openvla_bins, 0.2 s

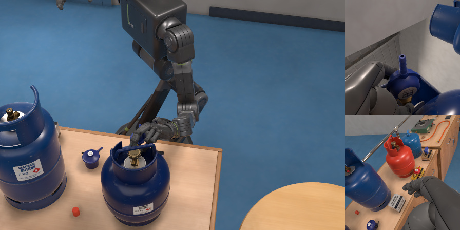R -374 -431 1820, 21 98 -3, -98 21 2, 96, tips 15 -12 123, 21 106 124, 4 106 125, -13 107 122, -28 104 102. L -122 113 1642, -58 72 -38, 33 63 70, 28, tips 16 -26 124, 23 -69 125, 7 -71 126, -10 -42 56, -22 -42 51. Camera 1621, 3 -65 -76

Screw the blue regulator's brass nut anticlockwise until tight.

128 128 128 128 128 128 255 128 128 128 128 128 128 128 128 128 128 128 128 128 128 128 128 128 128 124 161 100 106 128 131 129 128 126 128 128 127 128 128 129 131 128 128 131
